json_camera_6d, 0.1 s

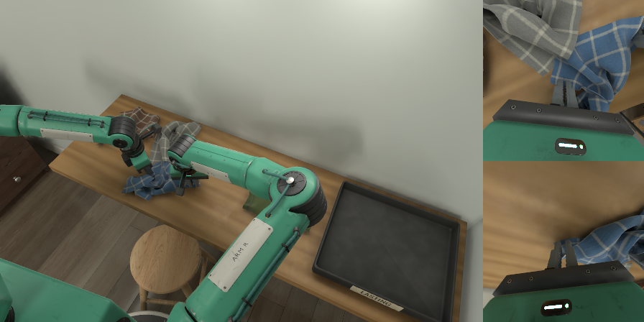R -156 71 1080, 0 47 88, -100 3 -2, 9. L -311 30 1110, 13 54 83, 49 70 -53, 4. Base. Camera 927, 0 -60 -80
{"right": {"position": [-0.156, 0.071, 1.080], "rotation": [0.034, 0.880, -0.475, -0.999, 0.028, -0.020], "gripper": 0.009}, "left": {"position": [-0.311, 0.030, 1.110], "rotation": [0.863, -0.475, 0.173, 0.489, 0.696, -0.526], "gripper": 0.004}, "base": [0.000, 0.000, 0.000]}

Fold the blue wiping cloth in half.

{"right": {"position": [-0.155, 0.069, 1.079], "rotation": [0.053, 0.853, -0.518, -0.999, 0.047, -0.024], "gripper": 0.014}, "left": {"position": [-0.309, 0.027, 1.110], "rotation": [0.877, -0.431, 0.210, 0.474, 0.708, -0.524], "gripper": 0.014}, "base": [0.000, 0.000, 0.001]}
